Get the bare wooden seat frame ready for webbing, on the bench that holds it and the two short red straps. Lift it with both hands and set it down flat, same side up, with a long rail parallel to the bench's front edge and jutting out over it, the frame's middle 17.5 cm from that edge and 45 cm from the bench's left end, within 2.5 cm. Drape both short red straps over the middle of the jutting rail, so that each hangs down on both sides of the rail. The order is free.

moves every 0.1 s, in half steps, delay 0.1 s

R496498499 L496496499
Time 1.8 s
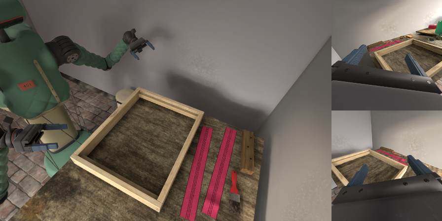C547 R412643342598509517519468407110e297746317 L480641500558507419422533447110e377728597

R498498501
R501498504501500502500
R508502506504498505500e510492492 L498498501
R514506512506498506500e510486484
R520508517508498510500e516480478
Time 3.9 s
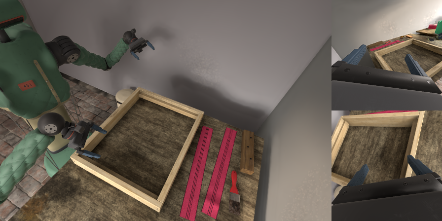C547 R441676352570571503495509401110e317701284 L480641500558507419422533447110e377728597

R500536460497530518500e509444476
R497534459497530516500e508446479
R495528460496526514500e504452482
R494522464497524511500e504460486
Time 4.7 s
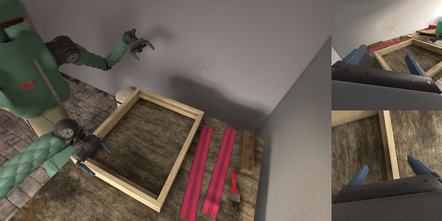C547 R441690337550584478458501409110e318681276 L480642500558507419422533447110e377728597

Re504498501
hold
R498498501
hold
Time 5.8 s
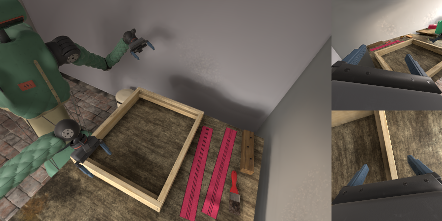C547 R440690336549584476456500410110e318680276 L480641500558507419422533447110e377728597

R500500500500500500475 L504506492501498504475
R499502498 L511520484502494508500
R501502497 L522538472507488515500
R499502498 L529552461509486520500
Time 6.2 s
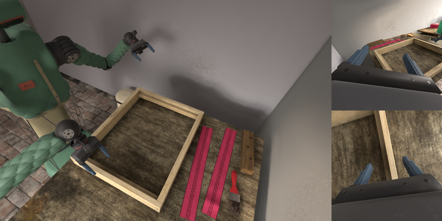C547 R441690336548584476456500410085e318680276 L481644499560509420422531445097e378727598

R501504497 L537564452513482525500
R501506497 L542574448514480529500
R503508497 L544574448512480530500
R503508497 L543574446512480530500e583450509
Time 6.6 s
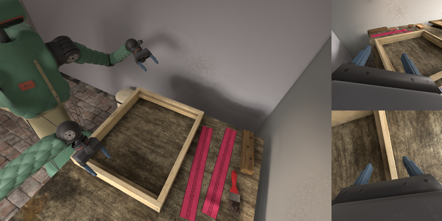C547 R442692335548584476456500410085e318681276 L491660488566529431425520437085e386719602

R505510496 L541574446514478529500e592442505
R505510496 L540574449514478529500e597440500
R505512496 L539572451512480530500e601436494
R505510496 L536568455512480530500
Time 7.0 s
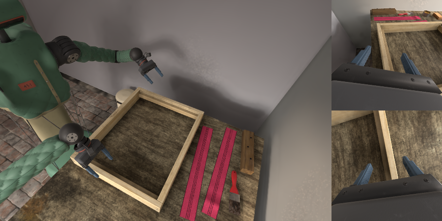C547 R443695335548584476456500410085e319682276 L501676476567549445432511427085e403709602

R505510496 L531562460512480530500
R503508495 L529558465513480532500
R501508496 L522550476514480531500
R501506497 L518542484514480529500e587394488
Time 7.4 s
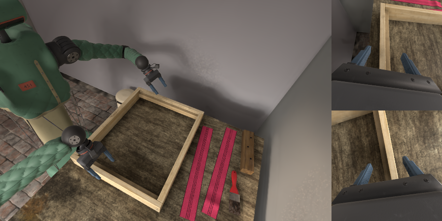C547 R445698334548584476456500410085e319683277 L508690468561568460442503418085e423695600

R502504499 L512534492511482528500
R500502500 L509528497510484524500
R499502498 L506518498508488518500
R499502498 L503510501506492511500
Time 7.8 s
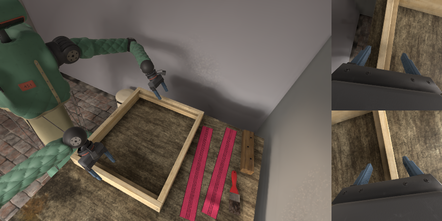C547 R446699334548584476456500410085e319684277 L511698466551582473453501412085e437676598

L496502501502496506500
L496498501
hold
hold
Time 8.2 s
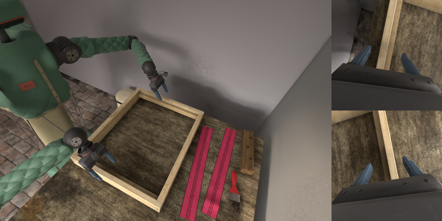C547 R446699333548584476456500410085e319684277 L512699466549584476456500410085e441670597

hold
hold
L495494504
L493492504
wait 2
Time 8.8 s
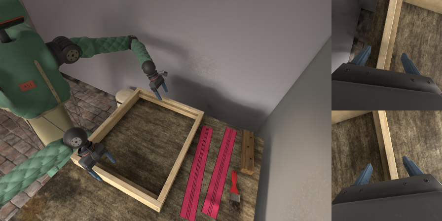C547 R446699333548584476456500410085e319684277 L511699467549584476456500410085e441670597

R499500498 L498498501
R504510494 L503508497
R512522492 L510522492
R519536487 L519538487
R525546486 L525546486
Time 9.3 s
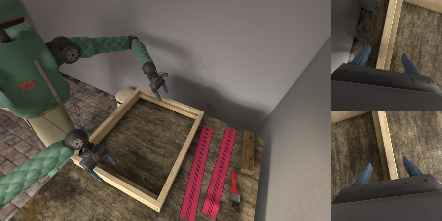C547 R447702332548584476456500410085e319685278 L513701466549584476456500410085e442670596

R525544486 L525544486
R520534489 L520536489
R514528491 L515528493
R511522494 L511520494
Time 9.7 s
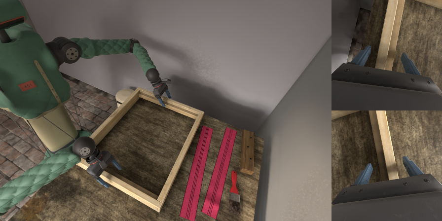C547 R453711329548584476456500410085e320689279 L518711463549584476455500410085e444676592

R507512496 L505512496
hold
hold
R496496499499500498460 L496494501500500500460
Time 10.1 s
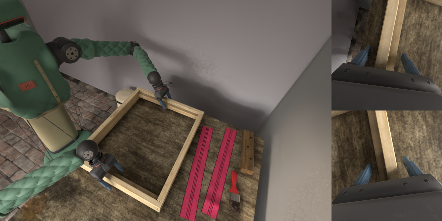C547 R455715329548584476456500410085e320691280 L520715462549584476455500410085e444680591

R496496499499500498460 L498496501500500500460
R497496499502500499460 L498496501500500500460
R498496501502500499460 L498496501500500500460
R498498501500500500490 L496496501500500500460
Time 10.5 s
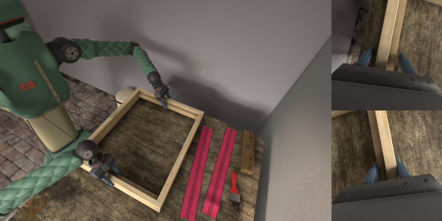C547 R455715329549584476456500410046e320691280 L520715462549584476455500410059e444680591

R498498501500500500490 L496496501500500500490
R498498501500500500490 L496496501500500500490
L496496501500500500490
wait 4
R498486501 L496484501
R498472501 L498472501
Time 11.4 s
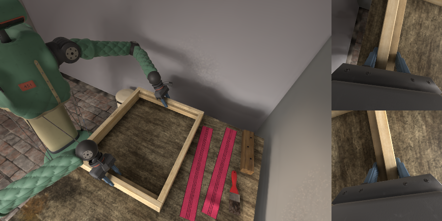C547 R455715329549584476456500410046e320691280 L520715462548584476456500410046e444680591

R498450501 L498448501
R496428499e516466492 L494428502
R483420499499500496500 L484420501
R470424499 L472422499
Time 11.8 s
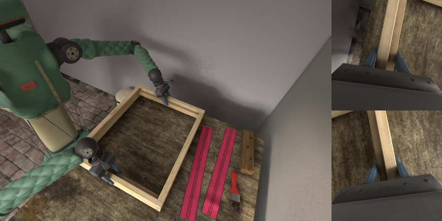C547 R455708329548585476456500410046e321687279 L521708462547585476455500410046e445677591

R451442497 L454438496
R434458497 L439456495
R418476495499502498500 L426476493499502498500
R413484497 L420484495
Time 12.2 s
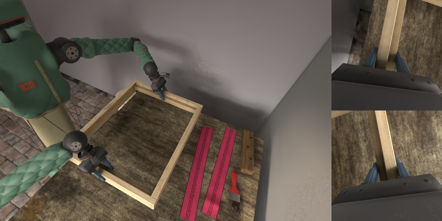C547 R446698328548584476455500411046e316682276 L513697461548584476455500411046e446671592

R415490497 L420492495
R415494497 L420496495500502500500
R421506497 L427506495
R430512498499500498500 L436512498
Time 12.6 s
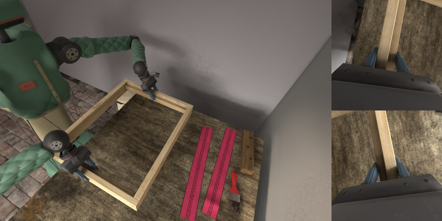C547 R429697327548584475454500411046e301682272 L497697459548584475454500411046e444669595

R452530501500500500500e455510498 L456530500e495522497
R475540500e473514502 L475542502e493528498
R490548501e487522506 L491548503e492532496
R494542502e494520506 L494542502e494530496
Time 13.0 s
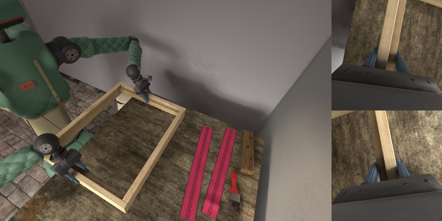C547 R419704327549584475453500412046e290684272 L488704458548584474453500412046e441673596

R496530501e497516505 L494528502e498524494
R496516501e499510504 L492514502e501520496
R496508501e501508504 L494508502e502518493
R496510501499500498534e503508503 L496512501499500498534e500516494
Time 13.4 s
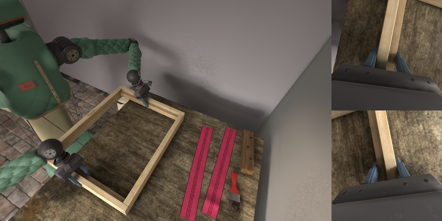C547 R419713327548584475453500411046e288687273 L488713458548584475453500412046e440676596

R496508501 Le502514493
L497500503
hold
L498500501501500502500
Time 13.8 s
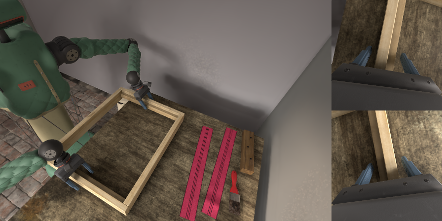C547 R418714327549583474453500412080e287688273 L487714458549583474453500412080e439677596

hold
hold
L497496503
hold
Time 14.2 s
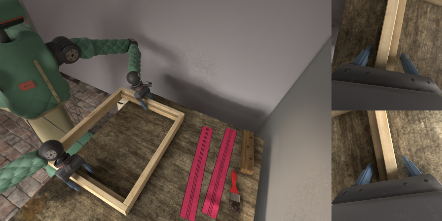C547 R419715327549584475453500411080e287688273 L487715458548584474453500412080e439678596

R498494501 L498494501
R498482501 L500486500
R496464501 L502476499
R492436502 L506460498
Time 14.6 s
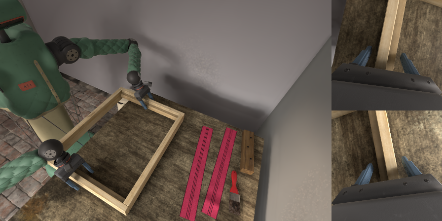C547 R419713327549584475453500411080e288688273 L488713458548584475453500412080e440677596

R491414503500498500500 L507444496
R487398504501494497500 L510428492
R484392508501488496500e501450485 L516420491
R480408509502480493500 L518420484e532530458
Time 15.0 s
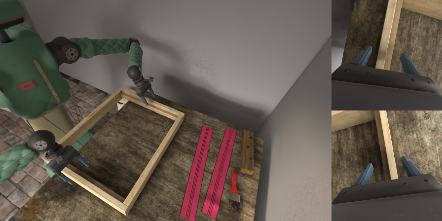C547 R417695328550583477456501410080e289681271 L490701456548584474453500412080e443674594

R480428511504472488500 L520426477e538548443
R483452512504470488500 L522436470500498500500
R482468510504470488500 L524444463
R482478510504470488500 L525452456499498498500
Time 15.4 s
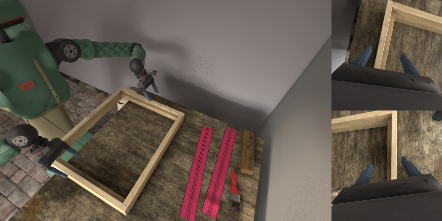C547 R413681330559580489475506403080e282674269 L495687451548584475454500411080e450680585

R480480511504468486500 L530460444499496498500
R479480513504466486500 L535466434499496498500
R479478513506464485500 L536472425499496498500
R477476514506462485500 L536478423499496498500
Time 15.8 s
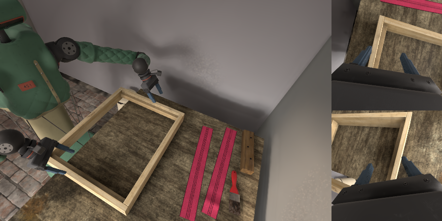C547 R410677333567574507499510400080e269672269 L503680439549584476456500410080e461689566

R475476514506462485500 L536482423499496498500e545518395
R475476514506464485500 L536482425499494498500e546484417
R475476514506464485500 L536482425e544474422
R475476514506464485500 L536482425499496498500e539482420
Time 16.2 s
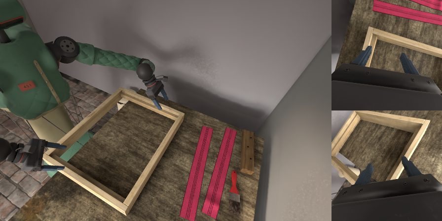C547 R405673335570566528527512404080e257669270 L511676422551583478459500409080e471691546

R475476514505462484500 L538484422499496498500e538476422
R473476515505462484500 L540482422499494496500e534478419
R473476515506464485500 L539482426
R473474515504464486500 L536484425497496499500e526482418
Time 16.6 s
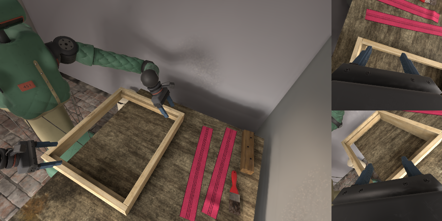C547 R401669338567558546550511414080e249668271 L518674407552583479462501407080e479686530

R475476514504464486500 L535484427497496499500e525468429
R472476518504462486500 L536482431497496499500e521474424
R471478516506462485500 L531484439499496498500
R473478515506464485500 L525488450
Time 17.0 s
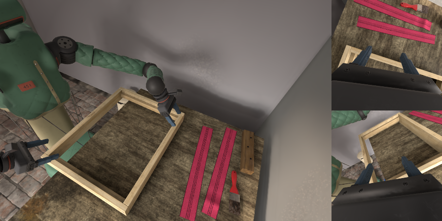C547 R395664341556549567574507433080e247670273 L527670390553582480465500406080e484681515

R475478514504466486500 L518490465499498498500
R477480512503470489500 L510492480
R480484511503478491500 L506494492
R488488508502486493500
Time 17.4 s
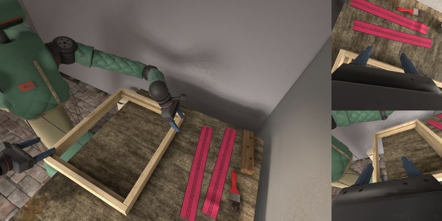C547 R389660343543542580588501452080e248675273 L531669382554582481467501406080e485679505

R496494506501492497500
hold
L499498503
hold
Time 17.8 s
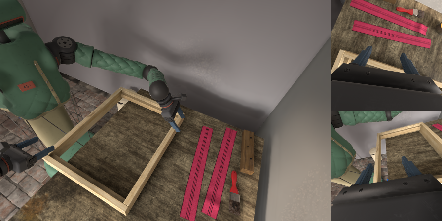C547 R389659343540540583590500457080e250677273 L531669382554582481467501406080e485679505

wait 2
R499496504 L502496506
R500496506 L502498506
hold
R501498504
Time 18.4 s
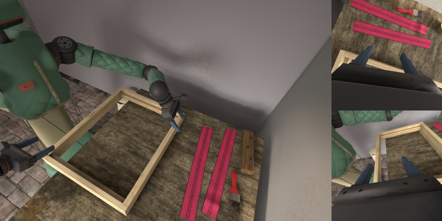C547 R389659344540540582590500457080e250677273 L531669382554582481467501406080e485679505

hold
R499498503
L502498499
L506510487498500501500e501500483
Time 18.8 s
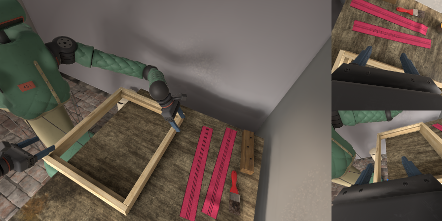C547 R389659344540540582590500457080e250677273 L531669382554582481467501406080e485679505

L516530465499502503500e503494472
L529552440499502504500e505488458
L540570422e507480445
L547582413499502503500e508474434
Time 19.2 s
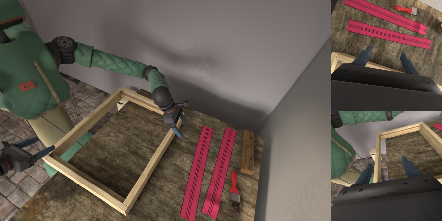C547 R389659344540540582590500457080e250677273 L535676375553583480466500406080e486678501

L553588417e507470432
L556582427499500498500e505468433
L555570444499498496500e503470440
L548554459499498496500e501474447
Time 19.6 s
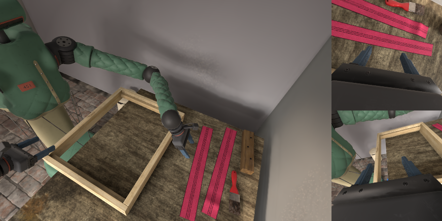C547 R389659344540540583590500457080e250677273 L546694357552583481466500406080e488671489

L537536477499498496500e501480458
R499496504 L522518489e498492469
hold
L501498502
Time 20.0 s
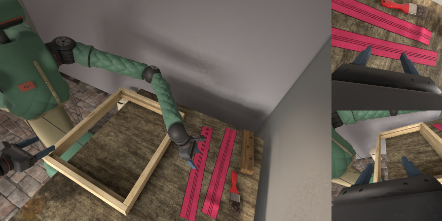C547 R389659344540540582590500457080e250677273 L554703351554582481467500406080e488666483

hold
hold
L504510501
L510526499
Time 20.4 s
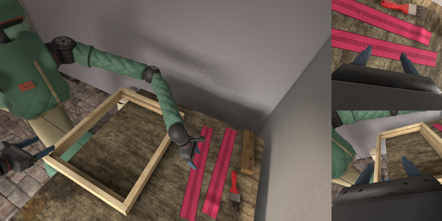C547 R389659344540540582590500457080e250677273 L554703351554582481467500406080e488666483

L515544495
L520556491
L520560489
L518552490
